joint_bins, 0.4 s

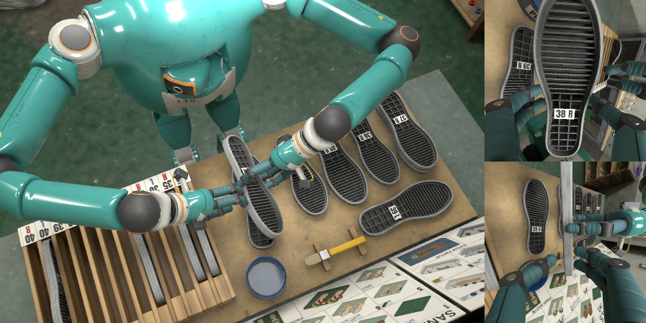R joints 91 66 -62 104 121 -58 -38, 474 -45 241, 1 71 -71, 0 71 71, 25, tips 0 -22 145, 12 21 146, -12 20 147. L joints 75 59 -47 113 -76 63 -24, 432 25 197, -1 -69 -72, 3 -72 69, 64, tips 0 43 145, 12 -40 146, -12 -37 146. Torso joints 460. Base. Camera 727 -110 1118, -35 13 -93, 38 92 -2

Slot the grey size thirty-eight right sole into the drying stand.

128 128 128 128 128 128 128 52 128 128 128 128 128 128 128 128 128 129 125 128 128 127 127 126 100 128 128 128 128 128 128 128 128 128 128 128 128 128
